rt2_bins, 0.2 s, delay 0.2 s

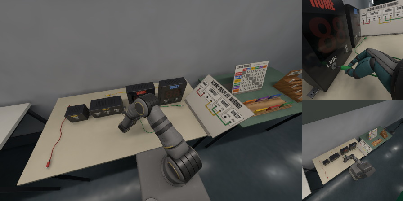R 508 128 49, 81 -2 -59, -2 -100 1, 3, tips 14 27 104, 15 47 105, 5 38 53. Base. Head -14 49. Camera 15 141 758, 64 -16 -76, -24 -97 0

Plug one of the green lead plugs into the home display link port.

0 129 128 128 128 128 128 255 128 128 128 128 128 128 128 128 128 128 128 128 128 128
